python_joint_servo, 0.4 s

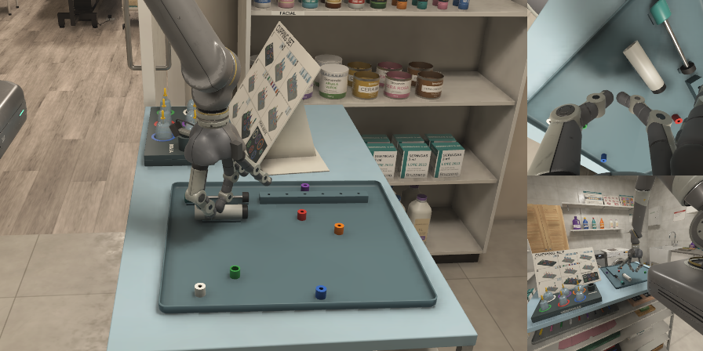R joints -7 34 -15 115 8 38 -78, 549 -44 78, 2 2 -100, 67 74 3, 4, tips 0 -15 176, 30 125 157, 0 12 178, -30 124 157. Torso joints 834. Base. Camera 546 -1118 703, 8 88 -46, 100 -7 3
arm.servo_j([-0.127, 0.586, -0.270, 2.003, 0.140, 0.669, -1.365])
arm.gripper.move(0.004)
arm.move_thumb(0.000, -0.015, 0.176)
arm.move_index(0.030, 0.125, 0.157)
arm.move_middle(0.000, 0.012, 0.178)
arm.move_ring(-0.030, 0.124, 0.157)
torso.move(0.834)
base.move(0.000, 0.000, 0.000)

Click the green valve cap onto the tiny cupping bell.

arm.servo_j([0.034, 0.694, -0.217, 1.812, 0.058, 0.947, -1.578])
arm.gripper.move(0.039)
arm.move_thumb(0.000, -0.032, 0.176)
arm.move_middle(0.000, 0.030, 0.178)
arm.move_ring(-0.030, 0.125, 0.157)
